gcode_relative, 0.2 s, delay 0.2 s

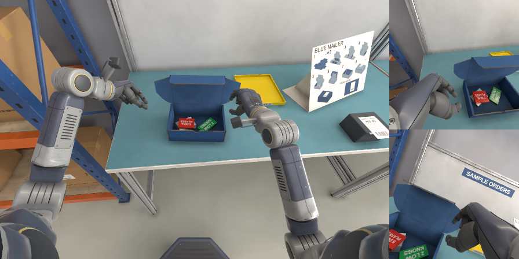R 576 -136 1090, 54 31 -78, 82 -1 57, 17, tips 15 24 125, 15 70 125, 7 43 74, -10 40 66, -21 40 59. L 569 184 1101, -1 -58 -82, -98 -17 14, 5, tips 15 -32 125, 15 -61 125, 6 -44 74, -10 -41 66, -21 -39 60. Base. Head 0 52. Camera 109 1 1535, 62 0 -79, 0 -100 0

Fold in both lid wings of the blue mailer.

T1 G91 G1 X4.7 Y-11.8 Z5.0 A4.0 B4.5 C-1.0 S17.4
T2 G91 G1 X22.4 Y7.1 Z9.5 A-1.2 B-3.1 C1.0 S17.3
